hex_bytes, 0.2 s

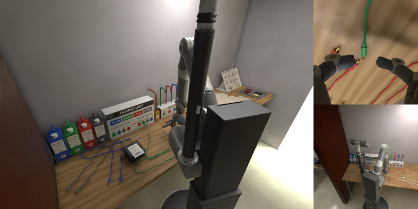R 171 766 928, -1 100 10, -84 -6 54, 38, tips 0 -32 158, 30 125 157, 0 30 160, -30 125 157. Base. Camera 841, -1 48 88, 100 1 0

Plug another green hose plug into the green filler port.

8067EB8AE801805813C07800800800800800800800800800800800800800800800
